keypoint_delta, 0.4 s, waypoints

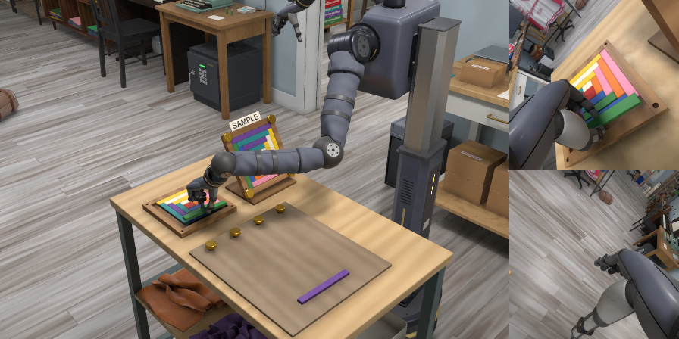R 107 601 1992, 0 100 0, -76 0 65, 96, tips 15 -12 123, 21 106 124, 4 106 125, -13 107 122, -28 104 102. L -169 950 1393, -6 100 -6, 66 0 -75, 6, tips 15 -32 124, 15 -62 124, 7 -44 67, -10 -41 59, -21 -41 54. Base. Camera 992, -1 51 86, 100 2 0

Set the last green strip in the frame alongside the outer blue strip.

R500500499 L501504499498500506506500498t500497500i500503499m500500500r500500500l500500500 B500500500
